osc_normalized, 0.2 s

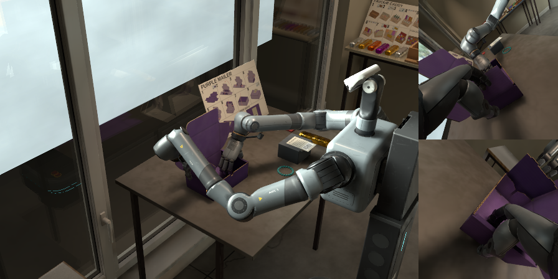R 572 9 23, 2 -12 -99, 4 99 -12, 52, tips 17 12 124, 27 81 125, 6 81 124, -16 81 121. L 593 252 140, 0 -19 -98, 6 98 -19, 52, tips 17 -12 124, 27 -81 125, 6 -81 124, -16 -81 121. Camera -404 1477 1263, 51 -68 -53, -80 -60 0

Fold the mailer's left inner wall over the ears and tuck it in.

[0.000, 0.000, 0.000, 0.000, 0.000, 0.000, -0.29, 0.000, 0.000, -0.007, 0.000, 0.000, 0.000, 0.000, 0.000, 0.000, 0.000, 0.000, 0.000, -0.018, -0.158, -0.036, 0.057, 0.007, -0.012, -0.09, 0.000, 0.000, 0.000, 0.000, 0.000, 0.000, 0.000, 0.000, 0.000, 0.000, 0.000, 0.000]
